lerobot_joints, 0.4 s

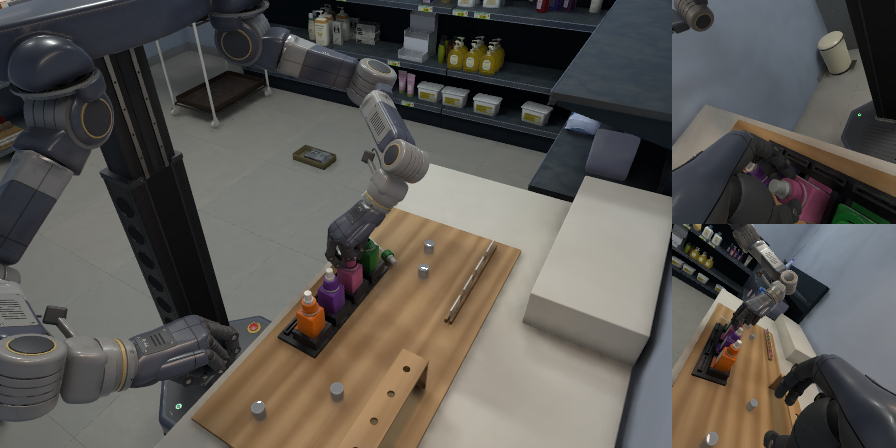R joints 75 62 -65 72 111 -91 -76, 465 -347 231, 12 32 -94, 32 88 34, 36, tips 15 22 124, 24 72 125, 6 72 125, -10 40 66, -22 40 59. L joints 26 67 -88 70 105 -80 -85, 446 40 116, 0 1 -100, 56 83 1, 19, tips 16 -29 124, 24 -63 125, 6 -64 125, -10 -43 56, -22 -42 51. Torso joints 684. Base. Camera 859 -578 803, -45 63 -63, 84 55 -5
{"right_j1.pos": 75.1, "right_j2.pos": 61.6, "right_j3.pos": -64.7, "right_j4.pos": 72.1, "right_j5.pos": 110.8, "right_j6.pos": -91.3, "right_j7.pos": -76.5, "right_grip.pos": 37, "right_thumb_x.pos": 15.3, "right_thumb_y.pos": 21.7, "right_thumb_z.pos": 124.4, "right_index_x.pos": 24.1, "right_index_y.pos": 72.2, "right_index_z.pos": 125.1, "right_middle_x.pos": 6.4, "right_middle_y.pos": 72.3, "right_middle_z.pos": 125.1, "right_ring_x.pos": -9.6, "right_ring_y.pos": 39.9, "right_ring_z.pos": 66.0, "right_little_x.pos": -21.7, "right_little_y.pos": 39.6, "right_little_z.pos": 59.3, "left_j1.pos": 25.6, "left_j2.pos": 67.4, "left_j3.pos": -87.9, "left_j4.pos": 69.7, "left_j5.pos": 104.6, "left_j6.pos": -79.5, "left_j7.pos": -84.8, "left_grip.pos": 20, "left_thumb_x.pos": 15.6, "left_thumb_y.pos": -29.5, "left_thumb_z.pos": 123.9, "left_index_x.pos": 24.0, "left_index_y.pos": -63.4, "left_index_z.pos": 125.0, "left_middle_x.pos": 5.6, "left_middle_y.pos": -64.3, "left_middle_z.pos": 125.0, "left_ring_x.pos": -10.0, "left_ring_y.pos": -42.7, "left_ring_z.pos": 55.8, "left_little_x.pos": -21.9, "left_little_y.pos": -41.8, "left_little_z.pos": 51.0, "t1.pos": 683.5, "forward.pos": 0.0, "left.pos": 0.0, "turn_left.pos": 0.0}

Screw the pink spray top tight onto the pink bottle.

{"right_j1.pos": 75.2, "right_j2.pos": 61.5, "right_j3.pos": -64.7, "right_j4.pos": 72.2, "right_j5.pos": 110.8, "right_j6.pos": -91.3, "right_j7.pos": -76.5, "right_grip.pos": 37, "right_thumb_x.pos": 15.2, "right_thumb_y.pos": 21.8, "right_thumb_z.pos": 124.4, "right_index_x.pos": 24.0, "right_index_y.pos": 72.2, "right_index_z.pos": 125.0, "right_middle_x.pos": 6.3, "right_middle_y.pos": 72.4, "right_middle_z.pos": 125.1, "right_ring_x.pos": -9.7, "right_ring_y.pos": 39.8, "right_ring_z.pos": 65.9, "right_little_x.pos": -21.3, "right_little_y.pos": 39.5, "right_little_z.pos": 58.7, "left_j1.pos": 7.4, "left_j2.pos": 72.2, "left_j3.pos": -88.9, "left_j4.pos": 51.4, "left_j5.pos": 105.1, "left_j6.pos": -101.5, "left_j7.pos": -124.2, "left_grip.pos": 5, "left_thumb_x.pos": 15.5, "left_thumb_y.pos": -49.4, "left_thumb_z.pos": 116.9, "left_index_x.pos": 22.7, "left_index_y.pos": -56.0, "left_index_z.pos": 122.7, "left_middle_x.pos": 5.6, "left_middle_y.pos": -54.5, "left_middle_z.pos": 121.1, "left_ring_x.pos": -10.2, "left_ring_y.pos": -42.9, "left_ring_z.pos": 55.6, "left_little_x.pos": -21.3, "left_little_y.pos": -41.0, "left_little_z.pos": 51.2, "t1.pos": 683.6, "forward.pos": 0.0, "left.pos": 0.0, "turn_left.pos": 0.0}
